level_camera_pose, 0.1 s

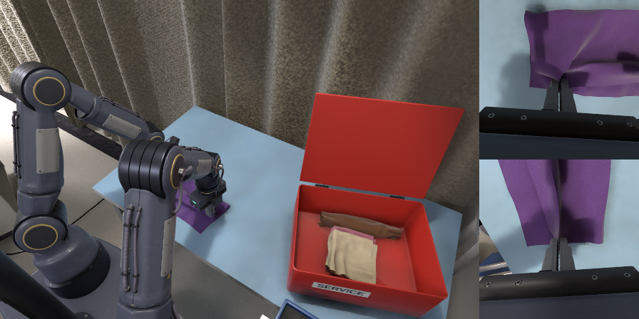R -95 826 567, -1 100 -1, 67 1 74, 2. L -269 824 679, -1 100 -2, 74 0 -67, 2. Base. Camera 868, 0 72 70, 100 0 0
R476706392499600499567501574002 L433706420499600498574500433002 B500500500

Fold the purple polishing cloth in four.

R475708390500600500567500574000 L431708418499600499573500432000
